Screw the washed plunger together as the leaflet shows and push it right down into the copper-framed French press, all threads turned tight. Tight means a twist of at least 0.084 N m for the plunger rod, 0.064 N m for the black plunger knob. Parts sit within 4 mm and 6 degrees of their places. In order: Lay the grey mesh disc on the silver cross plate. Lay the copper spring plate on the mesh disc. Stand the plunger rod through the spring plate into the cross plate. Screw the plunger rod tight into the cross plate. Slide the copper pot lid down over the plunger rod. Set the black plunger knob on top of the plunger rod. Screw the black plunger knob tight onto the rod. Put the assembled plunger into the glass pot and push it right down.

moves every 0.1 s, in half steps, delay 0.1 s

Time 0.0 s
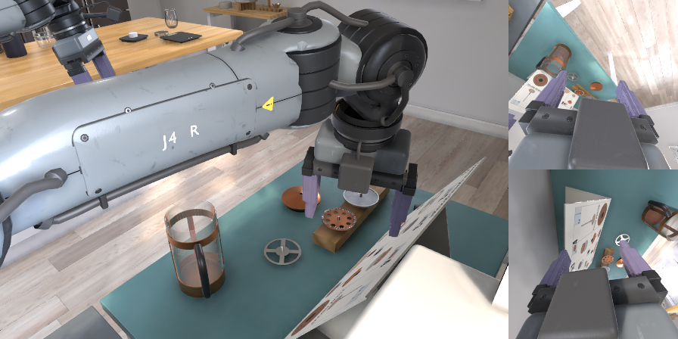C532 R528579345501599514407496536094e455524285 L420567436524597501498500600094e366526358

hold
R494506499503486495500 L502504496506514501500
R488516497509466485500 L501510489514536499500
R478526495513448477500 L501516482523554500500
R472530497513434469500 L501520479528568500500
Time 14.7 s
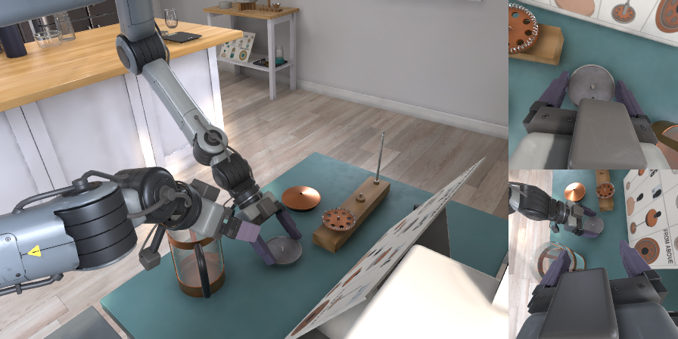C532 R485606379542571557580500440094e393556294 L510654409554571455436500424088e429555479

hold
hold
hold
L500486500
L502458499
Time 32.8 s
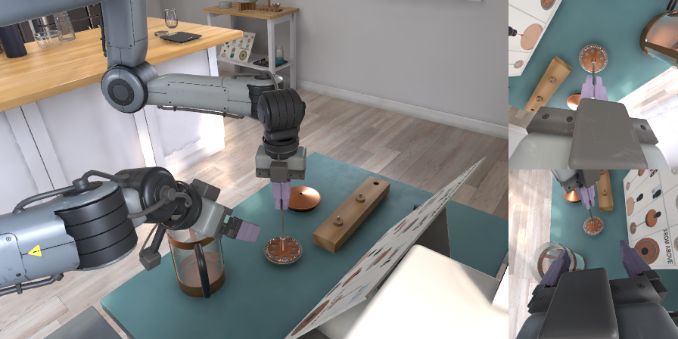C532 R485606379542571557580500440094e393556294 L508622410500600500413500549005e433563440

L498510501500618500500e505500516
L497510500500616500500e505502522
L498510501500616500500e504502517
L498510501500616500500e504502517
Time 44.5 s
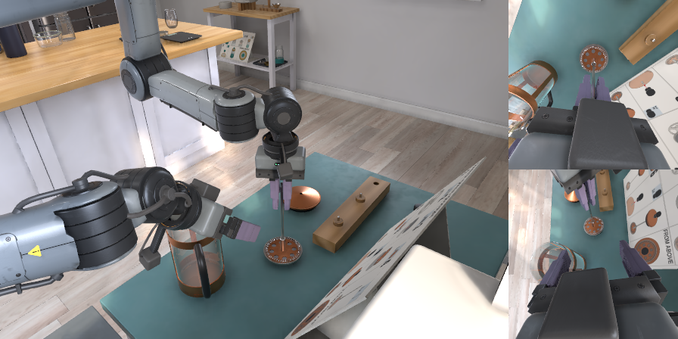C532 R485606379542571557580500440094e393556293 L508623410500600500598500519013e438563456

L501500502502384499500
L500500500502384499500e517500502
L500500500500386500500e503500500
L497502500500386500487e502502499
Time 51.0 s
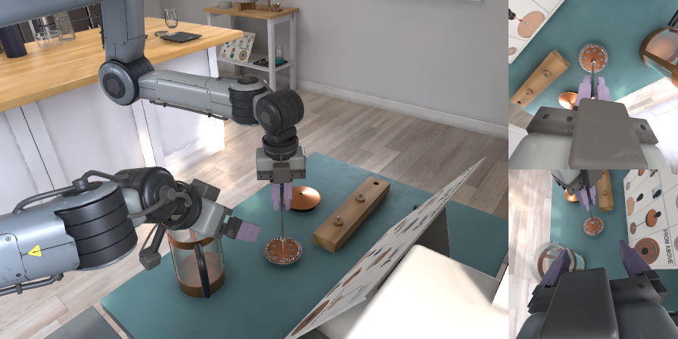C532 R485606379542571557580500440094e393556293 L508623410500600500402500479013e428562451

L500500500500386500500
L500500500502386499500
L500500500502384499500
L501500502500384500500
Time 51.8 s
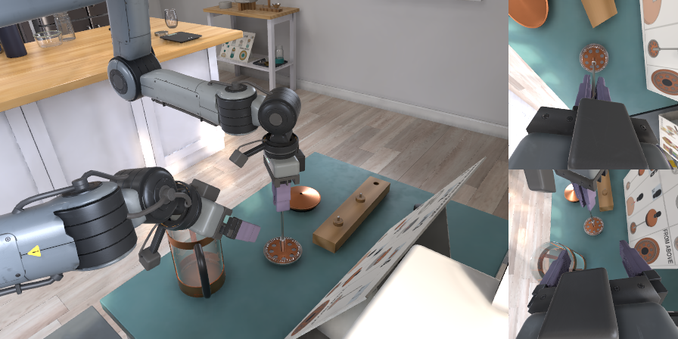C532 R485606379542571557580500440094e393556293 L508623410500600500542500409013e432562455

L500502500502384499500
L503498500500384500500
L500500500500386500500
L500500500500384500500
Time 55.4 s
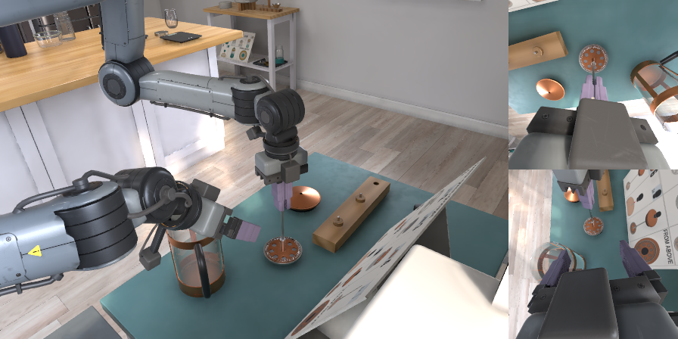C532 R485606379542571557580500440094e393556294 L508623410500600500403500478005e429562447

L498510501500616500500e522506485
L498510501502618499500
L498510501502618499500
L498510501500618500500
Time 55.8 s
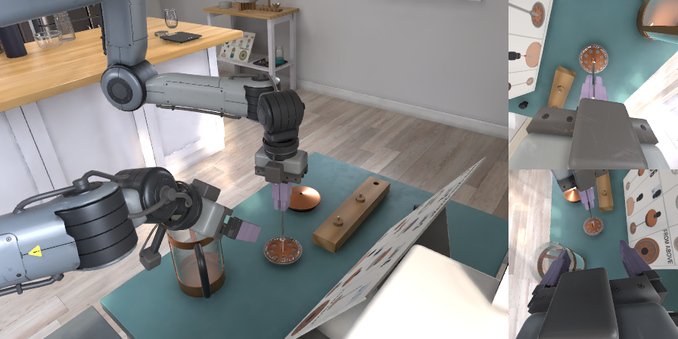C532 R485606379542571557580500440094e393556294 L508623410500600500422500562005e433563442

L498510501500618500500e512502508
L498510501500618500500e505502522
L498510501500614500500e505502522
L498510501500578500500e504502517
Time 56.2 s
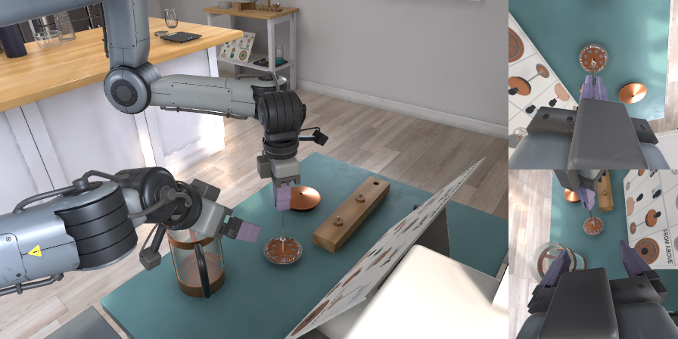C532 R485606379542571557580500440094e393556294 L508623410500600500499500600005e434563440

Le505502519
L497510500500506500500
hold
L499500498500500500500
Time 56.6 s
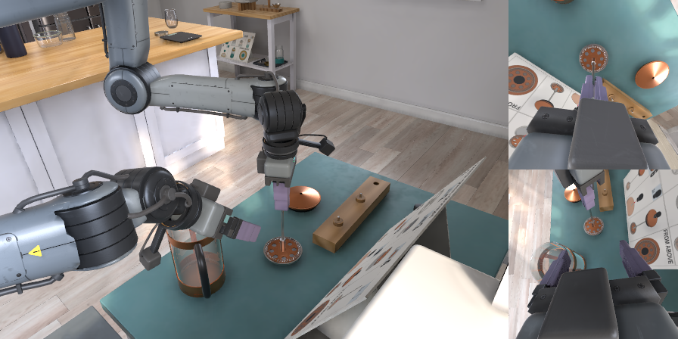C532 R485606379542571557580500440094e393556294 L508623410500600500522500597005e434563440

hold
hold
hold
hold
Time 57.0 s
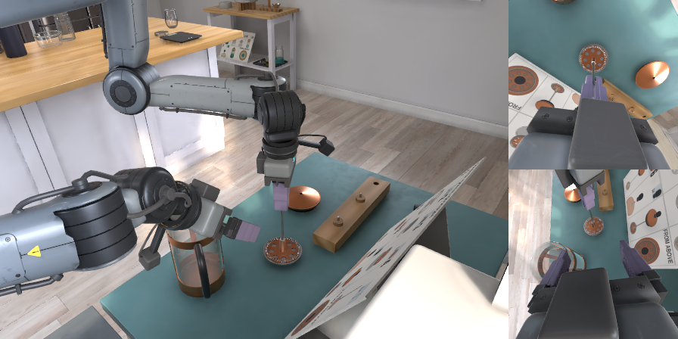C532 R485606379542571557580500440094e393556293 L508623410500600500522500597005e434563439

L500500500500500500517
hold
hold
hold
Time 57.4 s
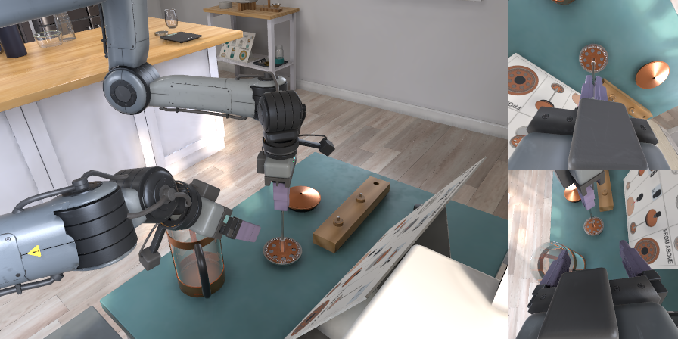C532 R485606379542571557580500440094e393556293 L508623410500600500522500597019e434563439

hold
hold
L500500500500496500500
L500496503500476500500
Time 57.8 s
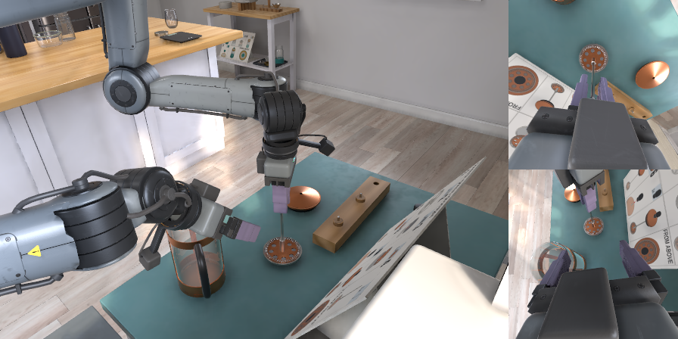C532 R485606379542571557580500440094e393556293 L508623410500600500521500598022e434563440

L500492503500450500500
L500482500502424499500
L499470498502404499500
L499464498500394500500
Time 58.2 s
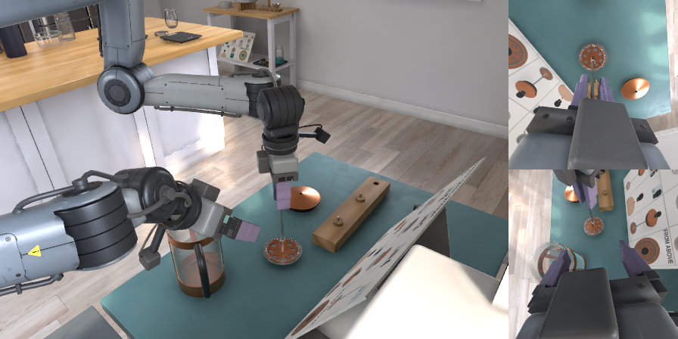C532 R485606379542571557580500440094e393556293 L508619410500600501467500594022e429563438

L500464500500394500500
L500464500500394500500
L500466503500394497500
L502470512498398494500
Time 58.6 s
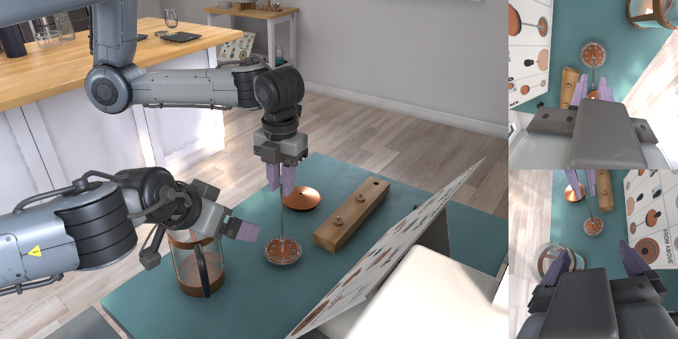C532 R485606379542571557580500440094e393556293 L508611410501600500408501539022e425562438

L504476530496416488500
L508500568494466474500
L513522600496516460500
L509528598500530459500e469444696
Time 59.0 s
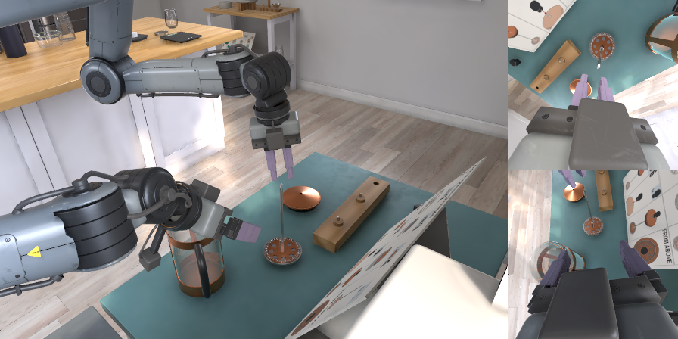C532 R485606378542571557580500440094e393556293 L510610424520598498402520509022e417558457

L506526577500526464500e492424701
L506526565499522467500e496418659
L501542568497516464500e485420612
L498564581495508455500e467432565
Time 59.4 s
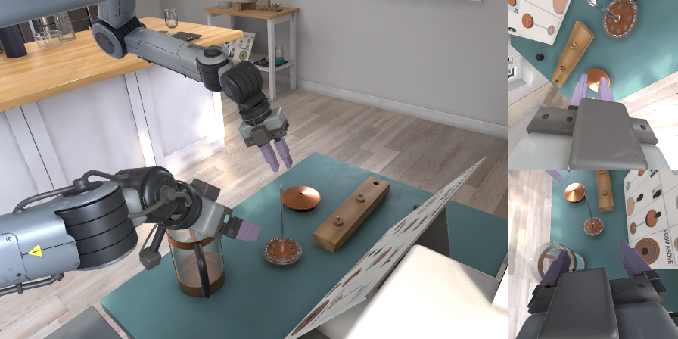C532 R485606379542571557580500440094e393556293 L511617440544590492413544523022e414542492

L494578589491500451500e458458521
L488586584487494452500
L485578568486492460500
L486560550489492470500
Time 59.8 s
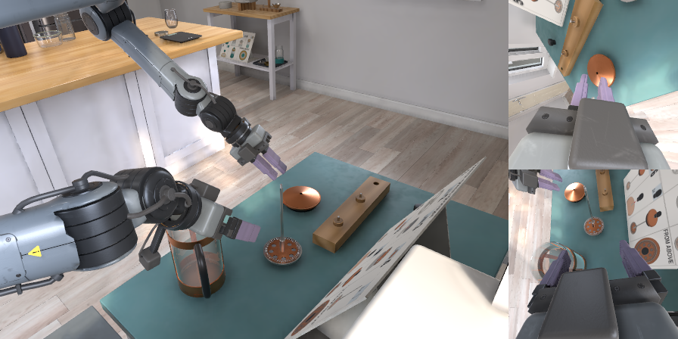C532 R485606379542571557580500440094e393557293 L509635457571569488433572515022e407537492

L492538532492494481500
L496520514495498491500
L499508506
hold
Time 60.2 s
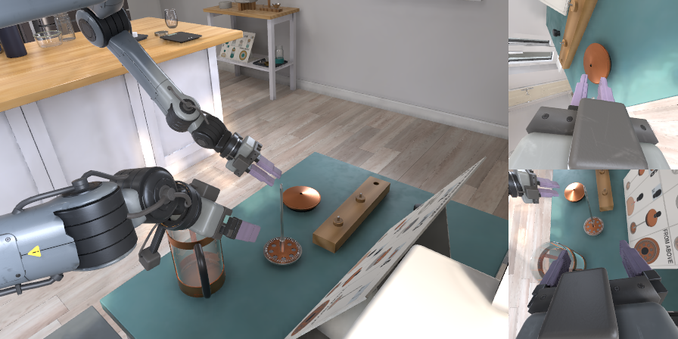C532 R485606379542571557580500440094e393556293 L508640462578561487439579510022e407540489

hold
L504526499500500490500
L509550498498500481500
L512556493496500483500
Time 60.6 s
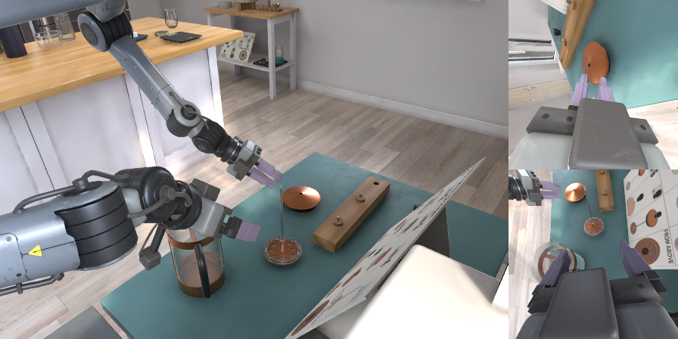C532 R485606379542571557580500440094e393557293 L509647461583554486446584509022e410544485

L515548496497500487500
L519530498498500491500
L519514498
L519504498
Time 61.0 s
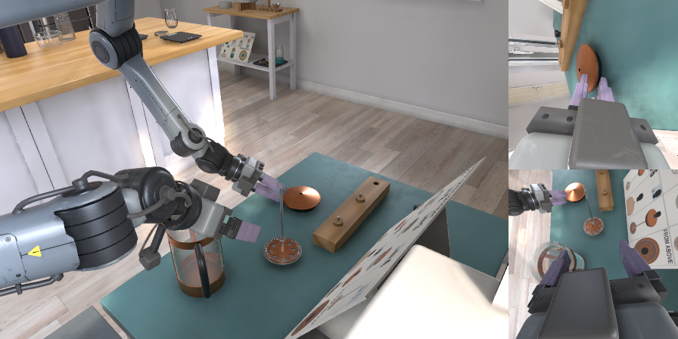C532 R485606379542571557580500440094e393557293 L513653461586549485451587508022e416551479

L516500498501500502495
L512498498499500496500
L506494498498500488491
L502492499498500484500
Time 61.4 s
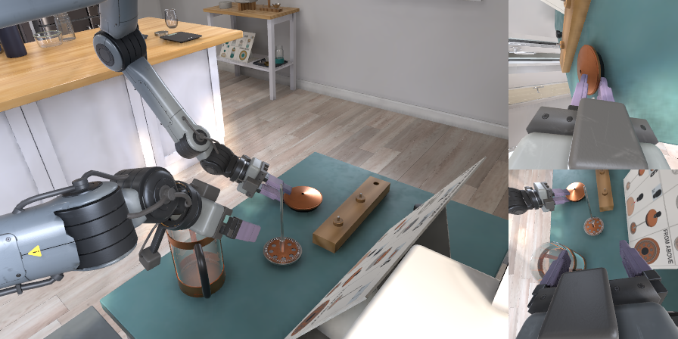C532 R485606379542571557580500440094e393557293 L515652460588546485455589508014e418552477

L500492500498500484500
L500490500498500484500
L502488499497500487487
L503492500499500493500
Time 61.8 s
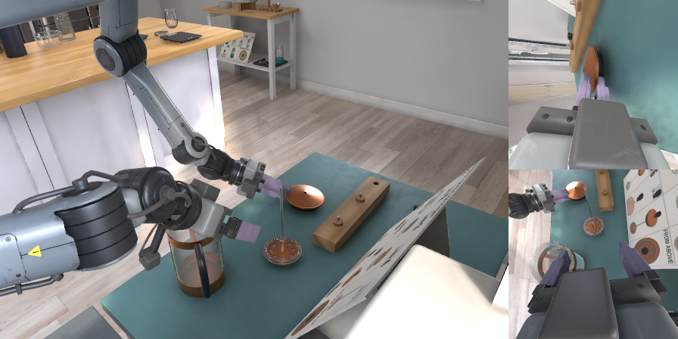C532 R485606379542571557580500440094e393557293 L515650460592535484465594506007e419554474

L503498500
L503502500
L504502499
L504502499
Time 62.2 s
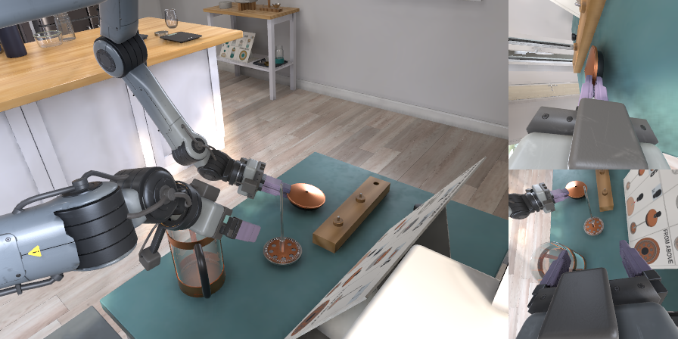C532 R485606379542571557580500440094e393557293 L516649460593534484467594506006e419554474

L504502499
L503504500
L504504499
hold
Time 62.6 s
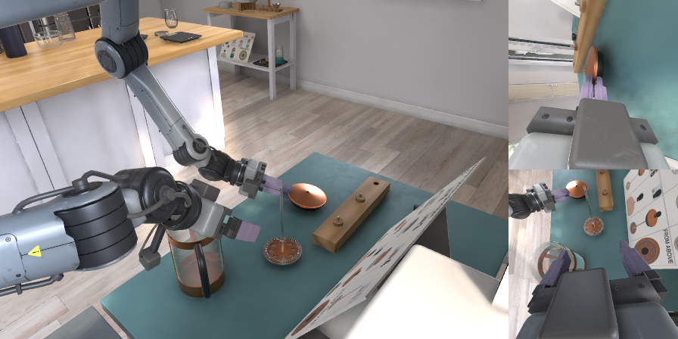C532 R485606379542571557580500440094e393557293 L517650460593533484467594506006e420554474

hold
hold
L499476498498500501500
L499448498498502501500
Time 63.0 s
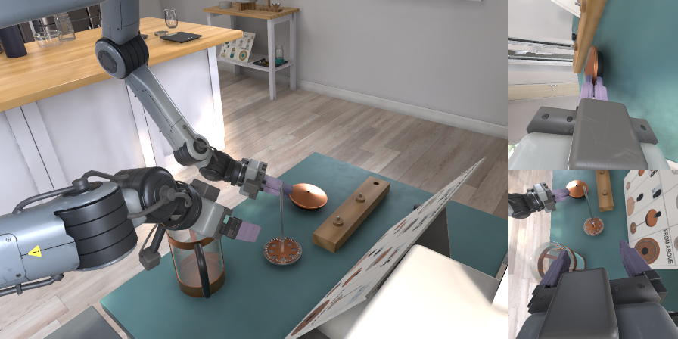C532 R485606378542571557580500440094e393557293 L517648460593533484467594505006e418553475

L495428497498508497500
L494414492495516491500
L489402486492522483500
L485394481491528479500
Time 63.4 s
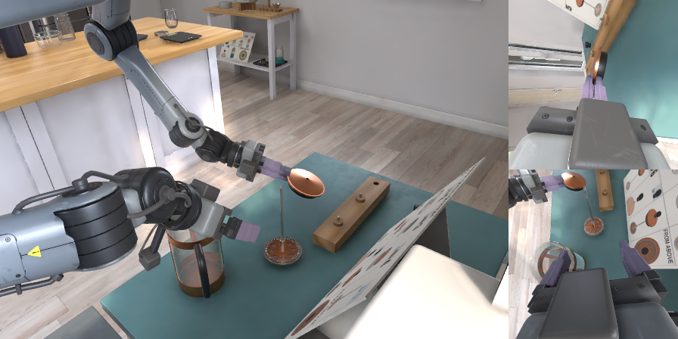C532 R485606379542571557580500440094e393557293 L515629458592528473473596506005e411543487

L483390478490528475500
L484392477490528472500
L480404462489530473500
L476420445490532477500e507472531
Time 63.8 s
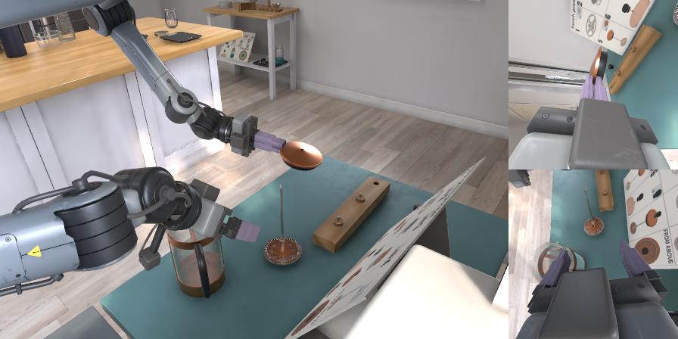C532 R485606379542571557580500440094e393556293 L511606452587508452492600503005e409532498

L473450424492534483500
L471478413493532488500
L474496410493530491500
L476502412494530492500
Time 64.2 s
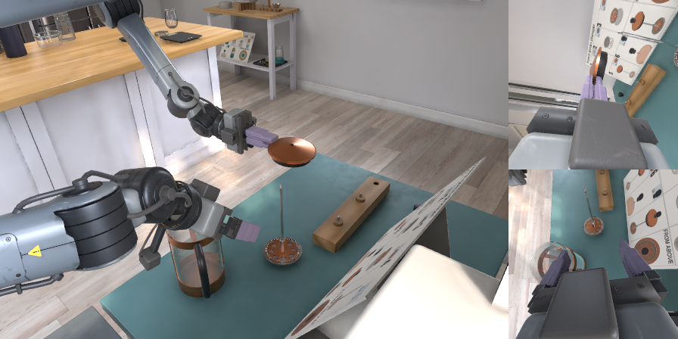C532 R485606379542571557580500440094e393556293 L505599433574497432502600498005e415532502

L479504425495526494500
L483502440495520494500
L488502463496512495500
L495502484499506498500
